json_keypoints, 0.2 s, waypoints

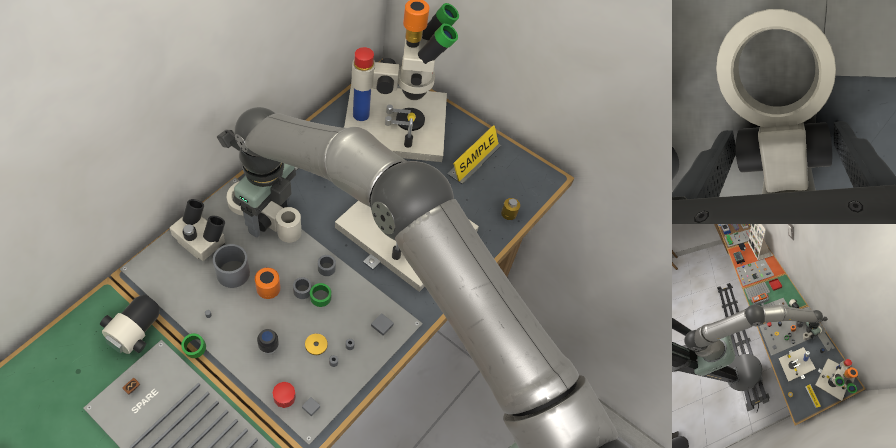R 712 -129 23, -1 0 -100, 11 -99 0, 78. Base. Camera 113 361 1118, 37 -42 -83, -74 -67 1
{"arm": {"points": [712.6, -129.5, 142.5, 706.3, -80.7, 22.7, 717.6, -177.9, 22.4]}, "base": [0.0, 0.0, 0.000]}

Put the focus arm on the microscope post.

{"arm": {"points": [712.5, -129.6, 142.5, 708.6, -100.6, 22.6, 715.2, -158.0, 22.5]}, "base": [0.0, -0.1, 0.000]}
